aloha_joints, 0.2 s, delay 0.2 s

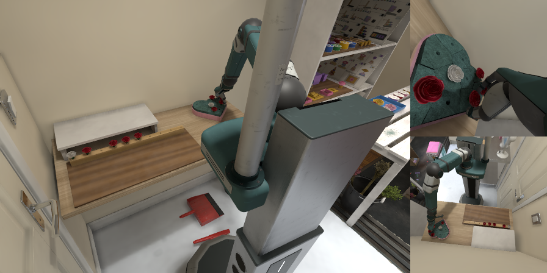R joints 18 70 76 -7 -28, 713 -209 69, 3 -31 -95, 100 8 1, 26, tips 15 19 124, 15 75 125, 7 44 74. Torso joints 833. Base. Camera -331 417 734, 70 -36 -61, -41 -91 6
[0.306, 1.228, 1.325, -0.127, -0.494, 0.27, 0.015, 0.019, 0.124, 0.015, 0.075, 0.125, 0.007, 0.044, 0.074, 0.833, 0.000, 0.000, 0.000]

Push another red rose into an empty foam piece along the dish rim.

[0.306, 1.159, 1.371, -0.104, -0.494, 0.27, 0.015, 0.019, 0.124, 0.015, 0.075, 0.125, 0.007, 0.044, 0.074, 0.833, 0.000, 0.000, 0.000]
